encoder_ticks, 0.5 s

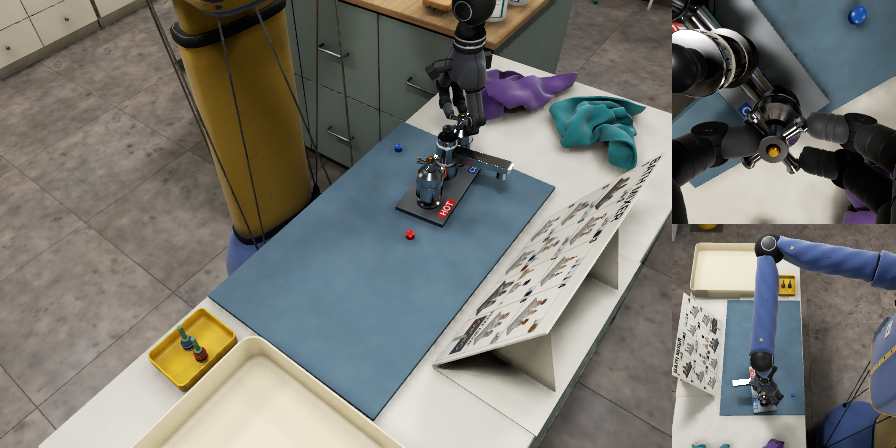R joints 92 8 -112 109 -69 -6 35, 590 112 124, 0 0 -100, -90 43 0, 30, tips 0 -28 159, 15 25 160, -15 23 160. Torso joints 893. Camera 1189 -670 885, -54 39 -74, 64 76 -7
3090,2142,775,3284,1263,1984,2443,30,0,-28,159,15,25,160,-15,23,160,893

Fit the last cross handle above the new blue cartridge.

3081,2142,768,3278,1270,1974,2436,15,0,-20,156,15,17,156,-15,18,158,897
